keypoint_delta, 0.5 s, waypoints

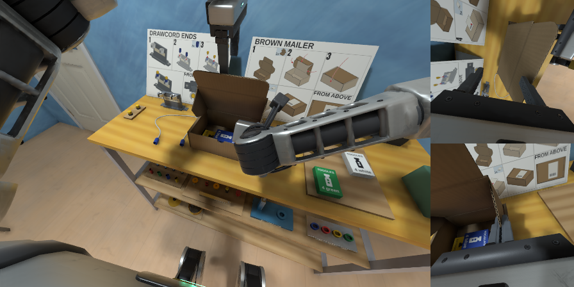R 131 280 328, 31 45 84, 94 0 -34, 2. L 36 126 410, 8 97 21, -33 22 -92, 79. Base. Head 12 47. Camera 399, 0 73 68, 100 0 0

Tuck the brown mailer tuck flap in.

R500500500504501499496501502 L501556497484487455487525460 B500500500
